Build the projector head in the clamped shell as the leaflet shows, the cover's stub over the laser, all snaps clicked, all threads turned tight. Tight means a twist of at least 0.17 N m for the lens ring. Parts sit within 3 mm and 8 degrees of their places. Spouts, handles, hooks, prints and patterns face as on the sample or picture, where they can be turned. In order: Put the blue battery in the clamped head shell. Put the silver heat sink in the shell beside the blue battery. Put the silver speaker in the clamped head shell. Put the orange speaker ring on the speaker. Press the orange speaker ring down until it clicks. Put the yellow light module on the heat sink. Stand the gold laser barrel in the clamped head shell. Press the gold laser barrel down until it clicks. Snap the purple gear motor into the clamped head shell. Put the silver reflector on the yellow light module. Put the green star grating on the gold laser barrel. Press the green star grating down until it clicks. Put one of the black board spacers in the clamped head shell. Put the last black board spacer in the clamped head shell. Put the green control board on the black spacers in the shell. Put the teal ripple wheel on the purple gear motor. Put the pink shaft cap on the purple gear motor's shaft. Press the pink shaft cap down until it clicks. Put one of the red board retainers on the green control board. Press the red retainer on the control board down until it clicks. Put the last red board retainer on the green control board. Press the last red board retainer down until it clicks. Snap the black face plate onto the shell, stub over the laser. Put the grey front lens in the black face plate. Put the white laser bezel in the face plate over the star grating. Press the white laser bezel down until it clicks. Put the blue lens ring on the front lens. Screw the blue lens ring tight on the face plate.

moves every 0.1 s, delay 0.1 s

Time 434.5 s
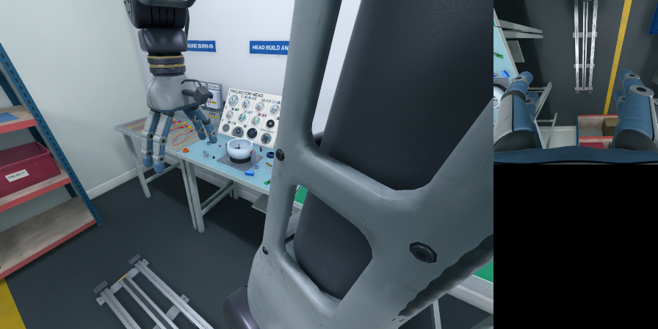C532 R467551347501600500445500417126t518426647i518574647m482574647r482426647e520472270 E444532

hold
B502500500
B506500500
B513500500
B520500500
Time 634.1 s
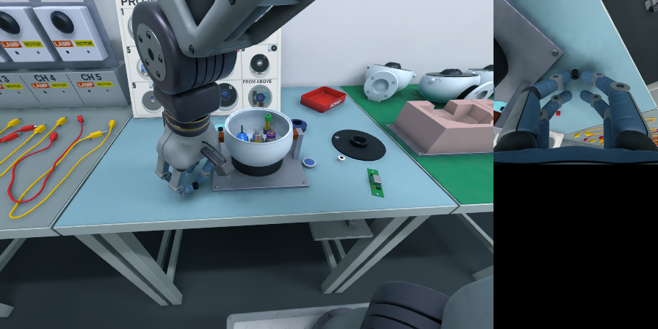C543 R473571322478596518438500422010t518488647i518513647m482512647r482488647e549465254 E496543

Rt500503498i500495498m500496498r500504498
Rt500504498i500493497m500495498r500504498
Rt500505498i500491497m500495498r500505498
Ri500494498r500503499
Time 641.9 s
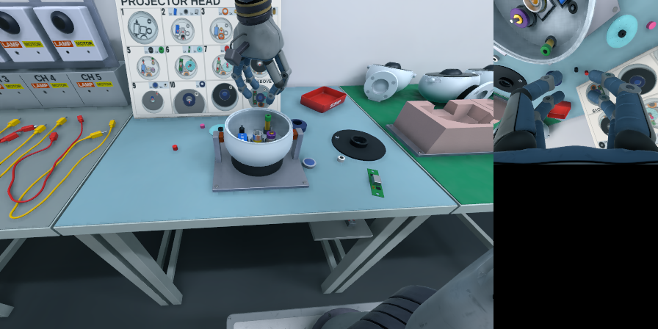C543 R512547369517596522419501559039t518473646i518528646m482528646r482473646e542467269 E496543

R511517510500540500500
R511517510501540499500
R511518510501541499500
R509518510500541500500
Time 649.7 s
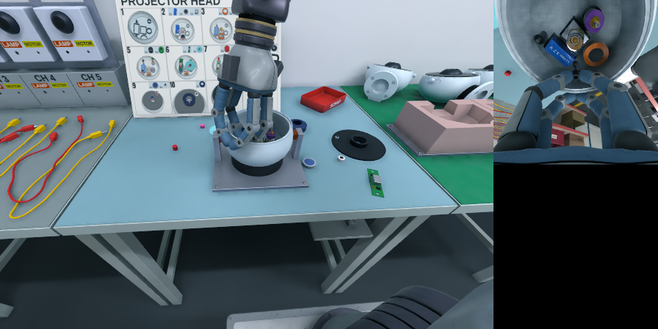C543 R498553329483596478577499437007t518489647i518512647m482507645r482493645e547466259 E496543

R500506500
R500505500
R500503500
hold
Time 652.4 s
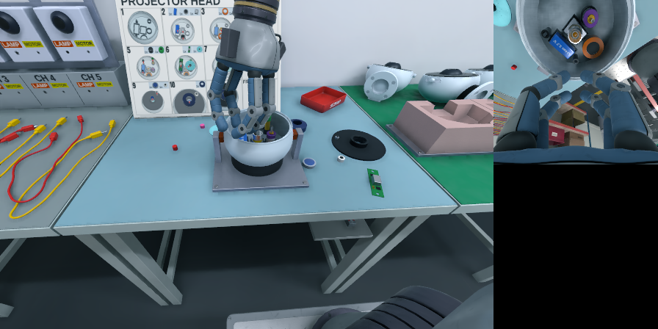C543 R498545329483596478577499437014t518485647i518515646m482514647r482485646e548466258 E496543

R504499499500497500500t500497499i500504500m500504500r500497500
R509497498500493500500t500494499i500507500m500507500r500493500
R517494497500488500500t500491500i500510501m500510500r500490501
R525491496501482499500t500489500i500511500m500511500r500489500
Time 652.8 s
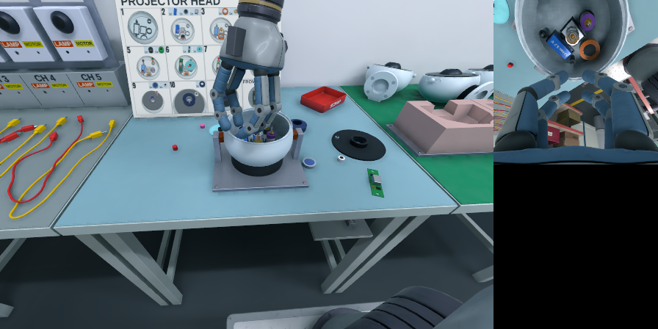C543 R502544329485596477583500445025t518479646i518520646m482520647r482479646e548466257 E496543

R535491495501476499500t500489500i500512500m500512500r500488500
R542493494501473499500t500492500
R543497494501474499500
R540500494502474499500
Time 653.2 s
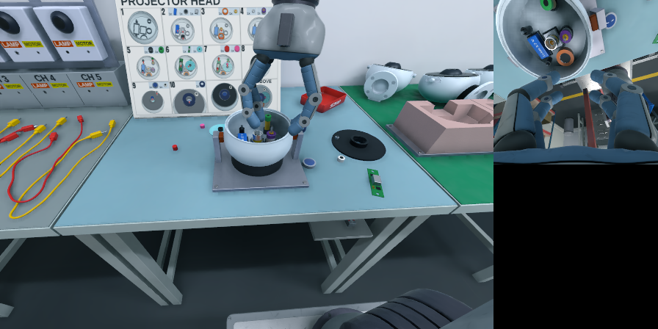C543 R520541326495597475598500479047t518468647i518532646m482531647r482468647e550466251 E496543

R537505495502471499500
R537509496502467500500
R540514497501465500500
R543518496502464500500
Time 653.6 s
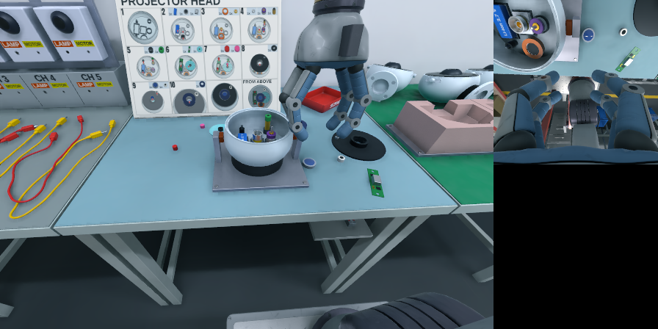C543 R537545324506597478596500526048t518468647i518532646m482532647r482468647e551466246 E496543

R544521496502464500500
R545521496502465500500
R546522497502465500500
R544522498502465501500
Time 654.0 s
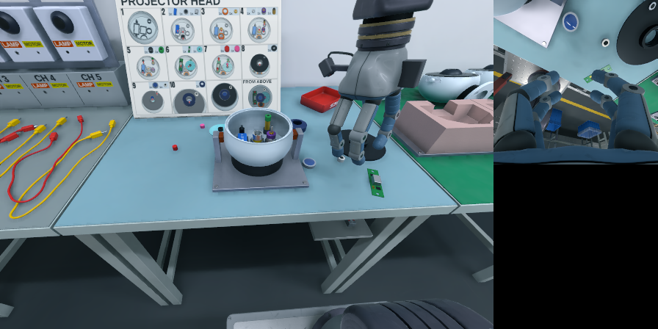C543 R555553323513598484574501567048t518468647i518532646m482532647r482468647e550466241 E496543

R539519499501469501500
R533516499501474500500
R525513499501480500500
R517509500500486500500
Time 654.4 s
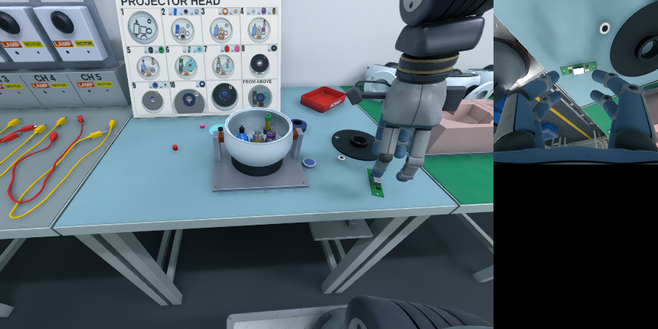C543 R572561323516598493536501593048t518468647i518532646m482532647r482468647e547467239 E496543

R509505500500492500500
R504502500
hold
hold
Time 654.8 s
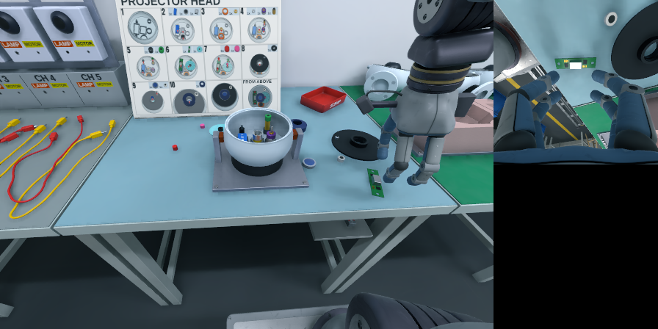C543 R575562323517598494530501596048t518468647i518532646m482532647r482468647e546467239 E496543

hold
hold
R500500500500499500500
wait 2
R500503500t500502500i500499500m500498500r500502500
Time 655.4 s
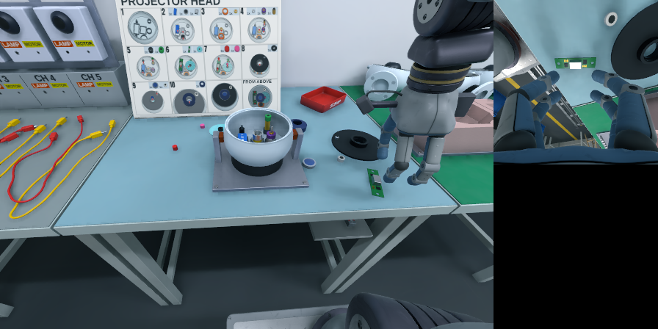C543 R575562323517598494529501596048t518468647i518532646m482532647r482468647e546467239 E496543

R500507500t500505500i500495500m500495500r500505500
R500512500t500509500i500492500m500491500r500509500
R500516500t500505500i500490500m500495500r500505500
R500516500t500505500i500495500m500495500r500505500
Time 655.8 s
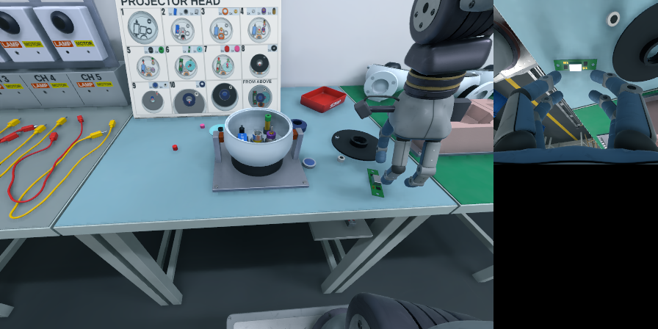C543 R575565323517598494529501596040t518473647i518529646m482528647r482472647e547466240 E496543

R500513500t500504500i500496500m500496500r500505500
R500509500t500508498i500491497m500488497r500512497
Rt500501500i500499500m500499500r500501500
R500501500t500499500i500500501m500500501r500500501
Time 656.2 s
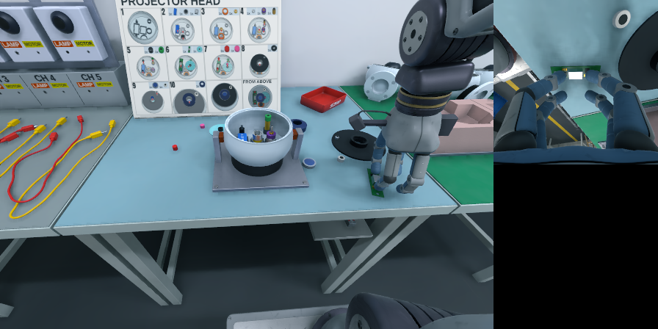C543 R575571323517598494529501596026t518479646i518521646m482521646r482479646e547466243 E496543

Rm500503501
hold
hold
R500500500500499500500t500501500i500499500m500498500r500503499
Rt500504500i500495500m500496500r500506499
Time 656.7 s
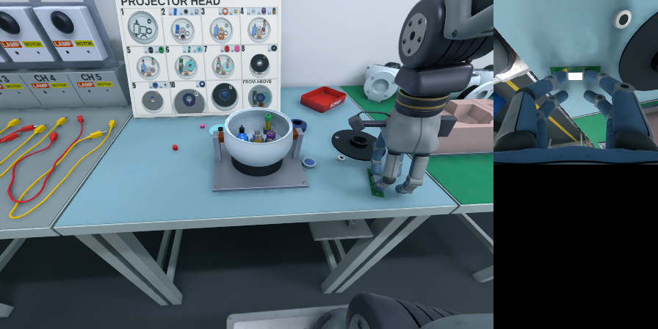C543 R574571323517598494529501596026t518478646i518520646m482521646r482479647e547466243 E496543

Rm500496500
Rt500504500m500495500r500504500
Rt500501500i500499500m500499500r500501500
Rt500503499i500494498m500495498r500505498
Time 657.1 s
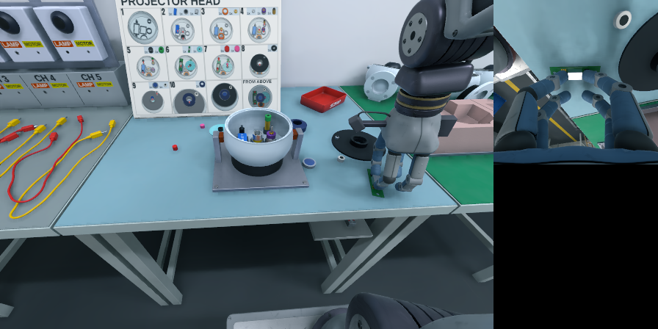C543 R574571323517598495528501596020t518482647i518518647m482516646r482484646e547466243 E496543

Rt500504498i500492497m500495498r500506498
Rt500505498i500491497m500494498r500506498
hold
R500494500t500505499
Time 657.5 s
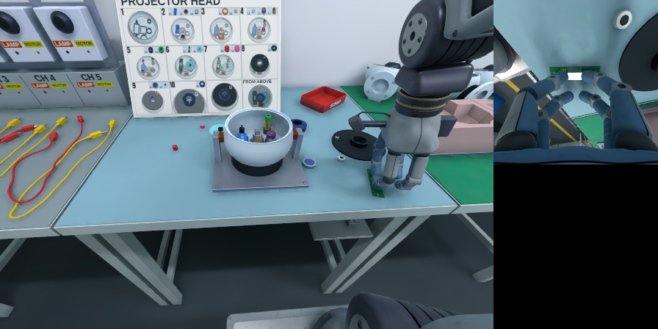C543 R574571323517598495528501596018t518482646i518516646m482511645r482490644e547466243 E496543

R499488501
R494483502i500493498
R489480503
R482478505500498500500
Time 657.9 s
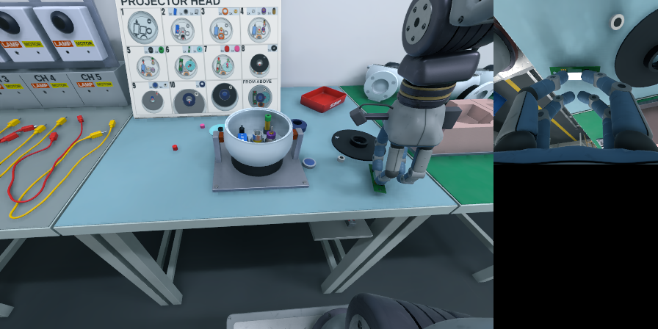C543 R573567323517598495528501596018t518482647i518516646m482510644r482491644e547466241 E496543

R475478507500495500500
R467475509500493501500
R461472510500493501500
R459471511500493501500
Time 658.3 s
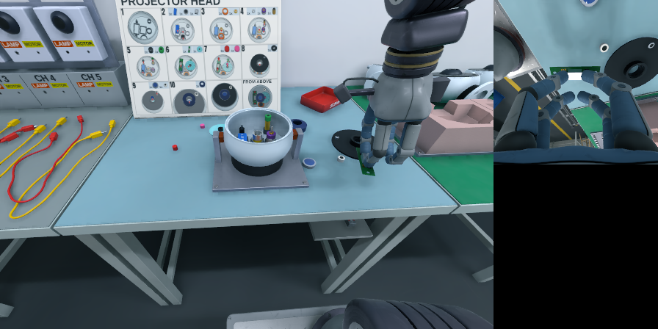C543 R563557326517598496522500598018t518482647i518516646m482510644r482491644e549467237 E496543

R458472512500493501500
R455476512500493501500
R453481513500493501500
R452487513500493501500
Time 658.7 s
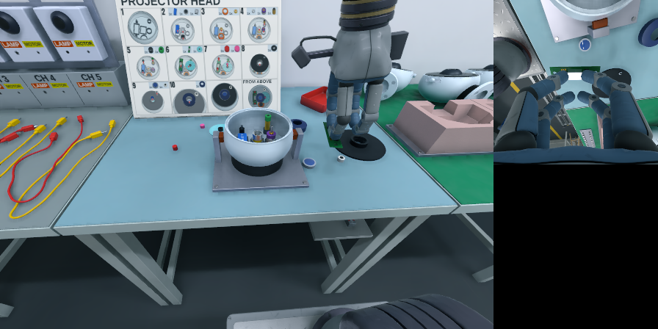C543 R544545331517599498511500599018t518482647i518516646m482510644r482491644e552466240 E496543

R451493513500493501500
R450498514500493501500
R452501513500493501500
R460504511500494501500
